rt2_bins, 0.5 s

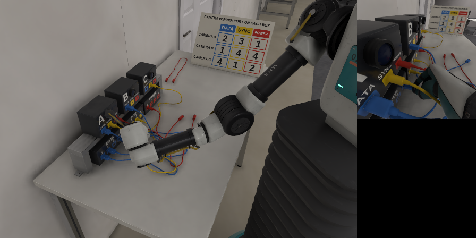R 530 -438 40, 37 -40 -83, -72 -70 1, 0, tips 13 43 124, 16 53 126, 6 44 70, -10 41 62, -21 40 56. Base. Camera 594 328 722, -26 -74 -62, -94 33 1

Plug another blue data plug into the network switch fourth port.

0 129 127 126 128 128 128 255 128 134 125 129 122 125 128 128 128 128 128 127 128 128 127 128 128 128
